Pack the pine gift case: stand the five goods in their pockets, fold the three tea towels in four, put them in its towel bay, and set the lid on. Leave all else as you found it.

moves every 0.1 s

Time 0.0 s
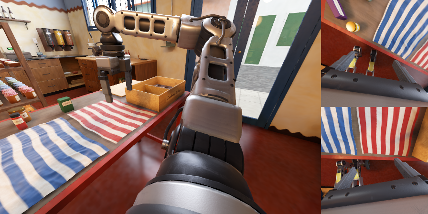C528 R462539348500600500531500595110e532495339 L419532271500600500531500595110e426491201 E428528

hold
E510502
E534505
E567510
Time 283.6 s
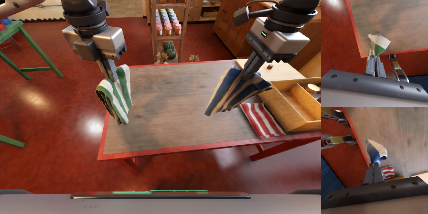C555 R559557318500600500499500600003e613502272 L463557316500600500597500475004e396519291 E500554

L501500500 B500500453
R501500500501501500500 B500500447
B500500442
L500500500500501500500 B500500437
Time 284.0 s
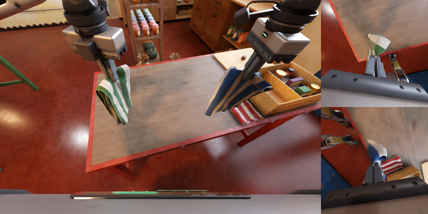C555 R560557318500600500500500600003e613503273 L463557316500600500597500475004e395519290 E500554

B500500433
B500500429
B500500425
B500500422
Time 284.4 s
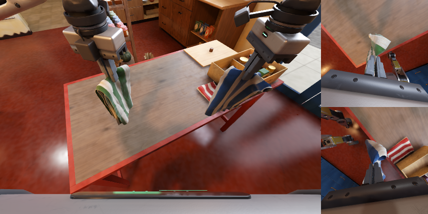C555 R560557318500600500500500600003e613503274 L463557316500600500597500474004e395519289 E500554

L501499500 B500500420
R500499499 B500500418
B500500417
B500500417
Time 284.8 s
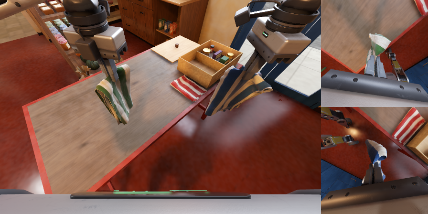C555 R560557318499600500500500600003e613503274 L463556316500600500597500474004e395519289 E500554

R500500500 B500500417
B500500417
B500500418
B500500420
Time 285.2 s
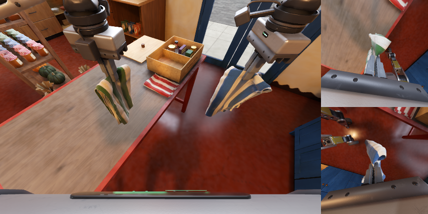C555 R560557318499600501500499600003e613503274 L463556316500600500597500474004e395519289 E500554

B500500423
B500500426
B500500429
B500500433
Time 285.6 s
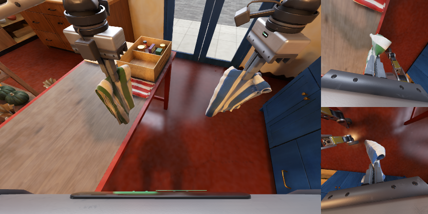C555 R560557318499600501500499600003e613503273 L463556316500600500597500474004e396519290 E500554

B500500437
R500500500499500499500 L499500500 B500500442
B500500447
R499500500 B500500453
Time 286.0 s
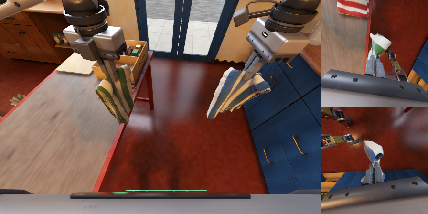C555 R560557318500600500499500600003e614502271 L463556316500600500597500474004e397519292 E500554

B500500459
B500500465
B500500472
L499500499 B500500479
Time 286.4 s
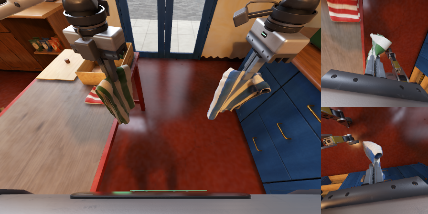C555 R560557318500600500499500600003e613502272 L463556316499600500597501474004e397519292 E500554

R499500501 B500500486
L499500500500499499500 B500500492
B501500498
L500500500500500500500 B506500500
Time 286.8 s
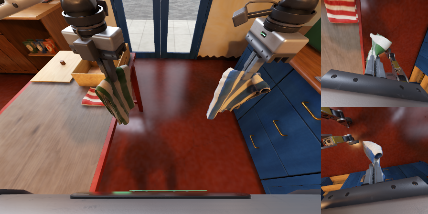C555 R559557318500600500499500600003e614502271 L463556316500600500597500475004e397519292 E500554

B512500500
B519500500
B525500500
B531500500
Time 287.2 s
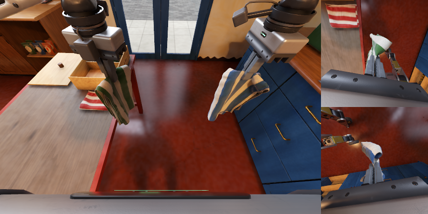C555 R559557318500600500499500600003e614502269 L463556316500600500597500475004e397519291 E500554

B537500500
B542500500
B547500500
B552500500
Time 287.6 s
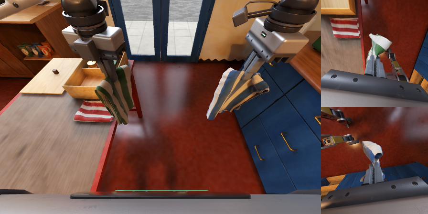C555 R559557318500600500499500600003e614502268 L463556316500600500597500475004e397519289 E500554

B556500500
B560500500
B563500500
B566500500
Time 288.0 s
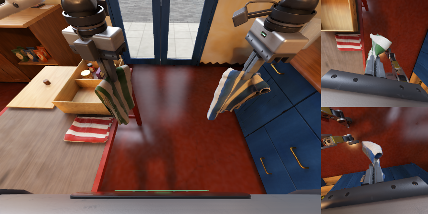C555 R559557318500600500499500600003e614502267 L463556316500600500597500475004e397519289 E500554

B568500500
B570500500
B572500500
B573500500
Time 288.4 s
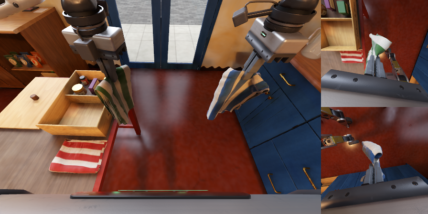C555 R559557318500600500499500600003e614502267 L463556316500600500597500475004e397519288 E500554

B572500500
B572500500
B571500500
B570500500
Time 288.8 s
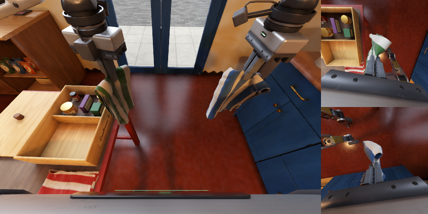C555 R559557318500600500499500600003e614502267 L463557316500600500597500475004e397519288 E500554

B567500500
B565500499
B562500499
B558500500
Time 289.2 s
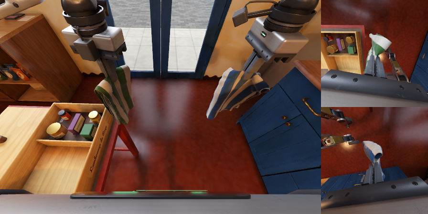C555 R559557318500600500499500600003e613502268 L463557316500600500597500475004e397519289 E500554

B554500501
B549500500
B545500500
B540500500
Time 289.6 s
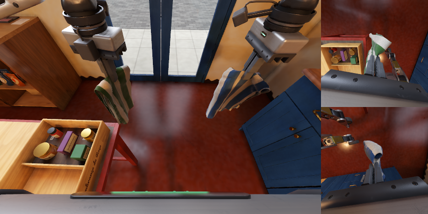C555 R559557318500600500499500600003e613502271 L463557316500600500597500475004e397519292 E500554

B534500500
B528500500
B522500500
B515500500
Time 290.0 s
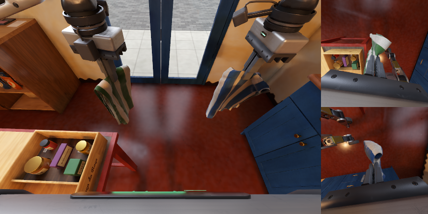C555 R559557318500600499499501600003e613502270 L463557316500600500597500475004e397519291 E500554

B509500500
hold
B501500504
B500500510
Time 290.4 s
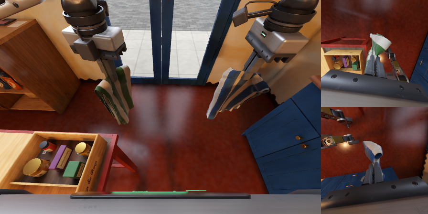C555 R559557318500600500499500600003e614502271 L463556316500600500597500475004e397519293 E500554

B500500517
B500500524
L499500500 B500500530
R499500500 B500500537
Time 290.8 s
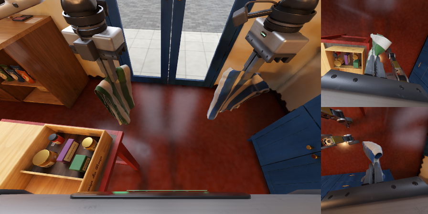C555 R559557318500600500499500600003e614502269 L463557316500600500597500475004e398519293 E500554

B500500543
B500500548
B500500553
B500500559
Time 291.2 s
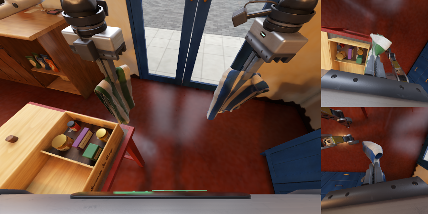C555 R559557318500600500500500600003e614502268 L463557316500600500597500475004e398519294 E500554

L499500499 B500500564
R499499501 B500500568
R499499501501499501500 B500500572
B500500575
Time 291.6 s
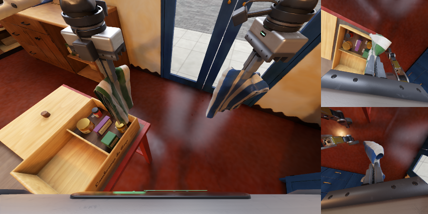C555 R559557319500600500499500600003e615502268 L462557315500600500597500475004e398519295 E500554

R500500499500500500500 B500500577
B500500580
R500500500 B500500582
B500500583
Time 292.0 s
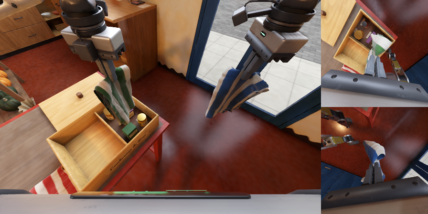C555 R559557319500600500499500600003e615502267 L462557315500600500597500475004e399519295 E500554

B500500583
B500500584
B500500583
B500500582
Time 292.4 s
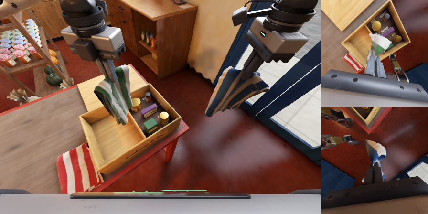C555 R559557319500600500499500600003e613502271 L462557315500600500597500475004e396519292 E500554

B500500580
B500500579
B500500576
B500500573
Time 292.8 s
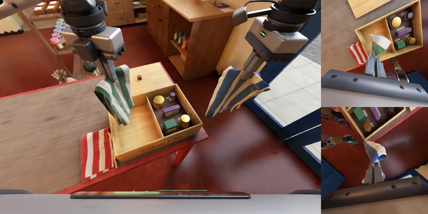C555 R559557319500600500499500600003e615502268 L462557315500600500597500475004e398519294 E500554

B500500569
B500500564
B500500560
B500500555
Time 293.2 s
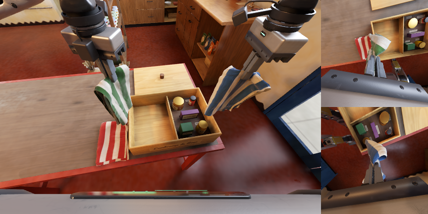C555 R559557319500600500499500600003e614502269 L462557315500600500597500475004e398519294 E500554

B500500550
B500500544
B500500538
R501500499 L501500500 B500500532
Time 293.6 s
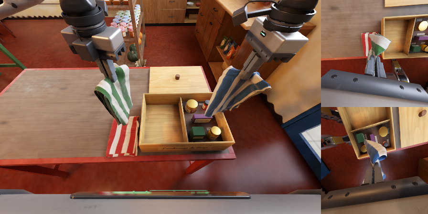C555 R559557319500600500499500600003e614502270 L462557315500600500597500475004e397519293 E500554

B500500526
B500500519
B500500512
R501500500 L501499501 B500500505
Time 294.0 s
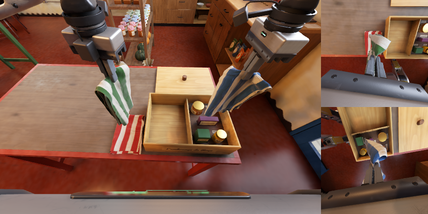C555 R559557318500600500499500600003e614502271 L463557315500600500597500475004e397519292 E500554

hold
hold
hold
hold
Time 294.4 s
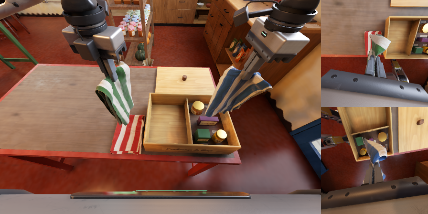C555 R559557318500600500499500600003e614502271 L463556316500600500597500475004e397519292 E500554

hold
hold
hold
hold
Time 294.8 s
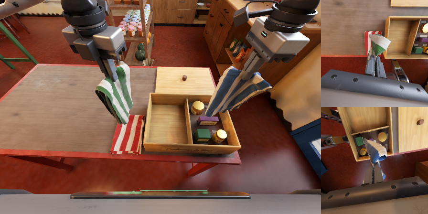C555 R559557318500600500499500600003e614502271 L463556316500600500597500475004e397519292 E500554

hold
hold
hold
hold
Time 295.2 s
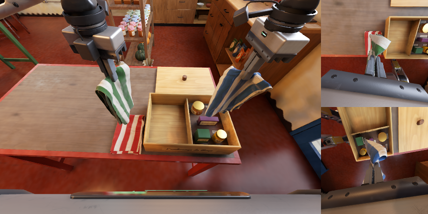C555 R559557318500600500499500600003e614502271 L463556316500600500597500475004e397519292 E500554

L502500501500501500500
L504500501500503500500
L507500502500505500500
L509500502500506500500e507493504
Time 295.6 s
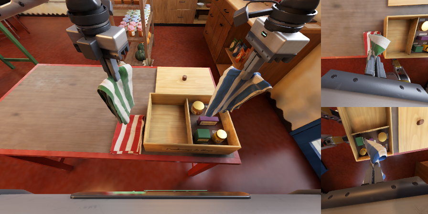C555 R559557318500600500499500600003e614502271 L464556316500600500596500471004e398519293 E500554

L512500503500509500500e509490505
L515499505500511500500e512492507
L518499505500513500500
L519500506500514500500
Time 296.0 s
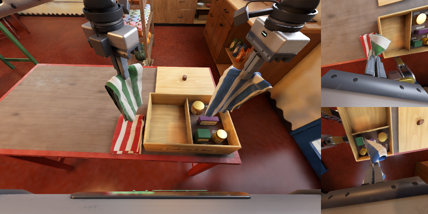C555 R559556318500600500499500600003e614502271 L472556318500600500588500453004e404515296 E500554

L520500506500514500500
L520499506500514500500
L520499506500514499500
L520500506500515499500
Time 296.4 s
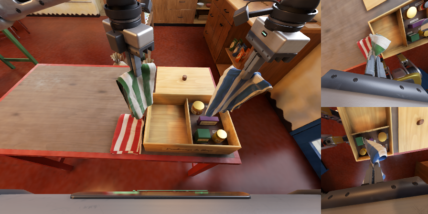C555 R559556318500600500499500600003e614502271 L481556321500600500576500435004e412515301 E500554

L520500506501515500500
L520500505501514500500
L519500505500514500500
L519500506500515500500
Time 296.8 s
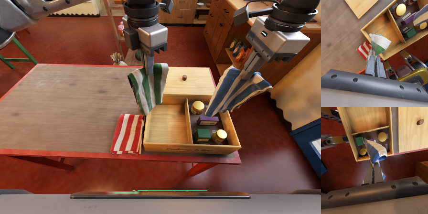C555 R559556318500600500499500600003e614502271 L489556323500600500560500420004e420515304 E500554

L519500506500515500500
L518501506500514500500
L516502506500514500500
L514504507500514500500
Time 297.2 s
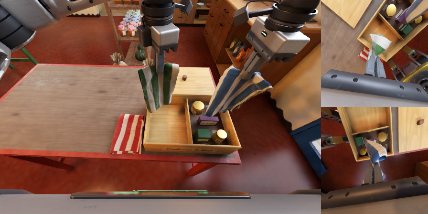C555 R559556318500600500499500600003e614502271 L497557326500600500541500409004e428516306 E500554

L513505507501514499500
L512505507501514499500e512499502
L512506507500514500500
L511507507500514500500
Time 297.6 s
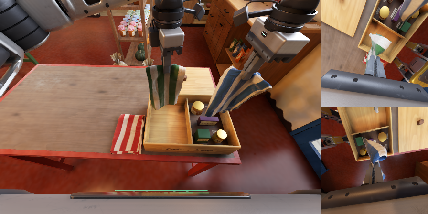C555 R559557318500600500499500600003e614502271 L502559329500600500520500402004e434516307 E500554

L510508507500513500500
L509508507500512500500
L508509507500510500500
L507510507501509500500
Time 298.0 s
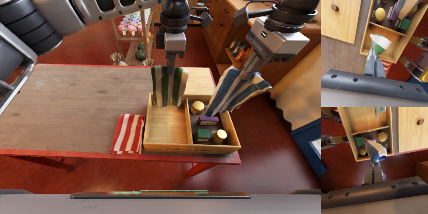C555 R559557318500600500499500600003e614502271 L506563332500600500503500400004e439519307 E500554

L505511508501507500500
L504512509500505500500
L503514508
L501515509
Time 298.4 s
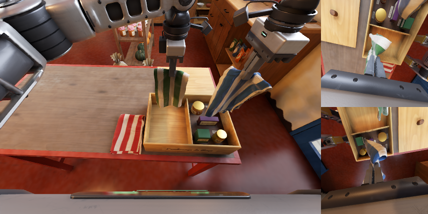C555 R559557318500600500499500600003e614502271 L508569336500600500497500400004e442521308 E500554

L500516509
L500516508
L501514508
L501512507
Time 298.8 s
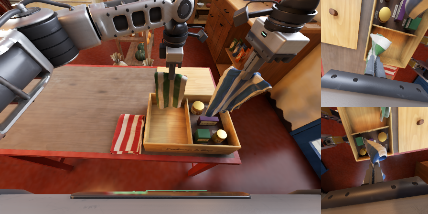C555 R559557318500600500499500600003e614502271 L508576340500600500497500400004e443525308 E500554

L500510506
L500508505
L500506503
L500504502
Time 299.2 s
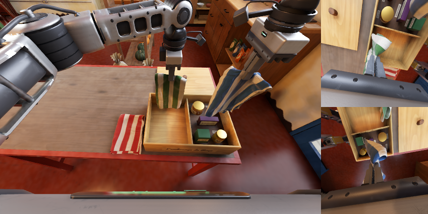C555 R559557318500600500499500600003e614502271 L508579342500600500497500400004e444527308 E500554

hold
hold
hold
hold
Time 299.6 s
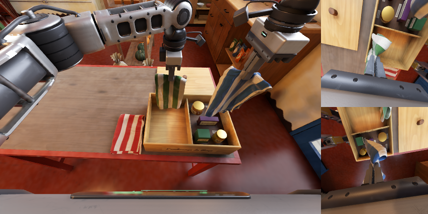C555 R559557318500600500499500600003e614502271 L508579342500600500497500400004e444527308 E500554

hold
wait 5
L500502500
L500503499
L500506498
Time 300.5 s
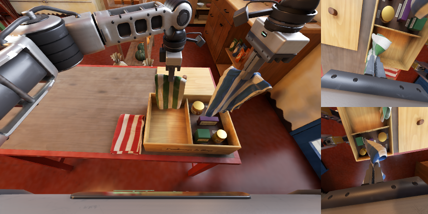C555 R559557318500600500499500600003e614502271 L508580342500600500497500400004e444527308 E500554

L500508498
L500511496e498503500
L500512494e497504500
L499513492e496506500
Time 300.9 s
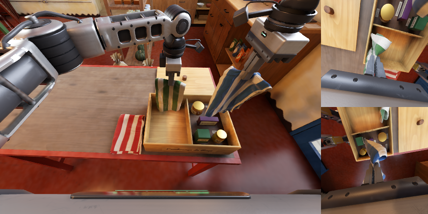C555 R559557318500600500499500600003e614503271 L508584340500600500497500400004e443529308 E500554

L499514490e493507499
L500514488e493506499
L500513486
L499513484
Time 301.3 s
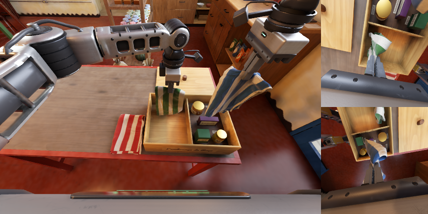C555 R559557318500600500499500600003e614503271 L508590335500600500497500400004e441532308 E500554

L499514484
L499514483
L500514483
L500515483
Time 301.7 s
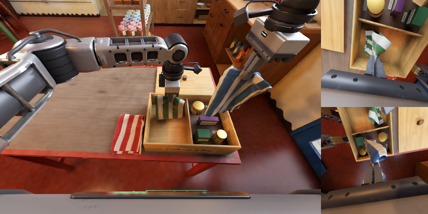C555 R559557318500600500499500600003e614502271 L507596327500600500497500400004e438536307 E500554

L499516483
L499516483
L499517484
L499517485
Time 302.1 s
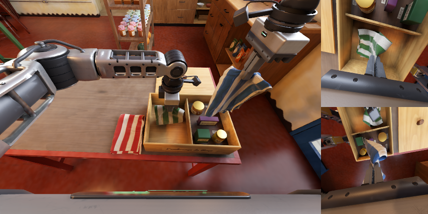C555 R559557318500600500499500600003e614502271 L507604320500600500497500400004e437540306 E500554

L500518485
L500518485
L499518485
L499517487
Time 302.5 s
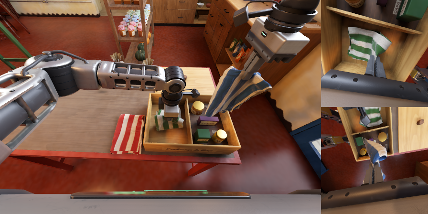C555 R559557318500600500499500600003e614502271 L507611314500600500497500400004e436545305 E500554

L499518488
L500517488e501507498
L500516489e501506498
L500515490e501507498
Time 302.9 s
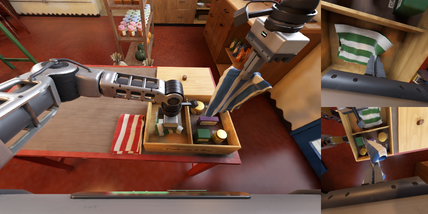C555 R559557318500600500499500600003e614502271 L507619308500600500497500400004e436548304 E500554

L499515491
L500513493
L500510494
L500509495
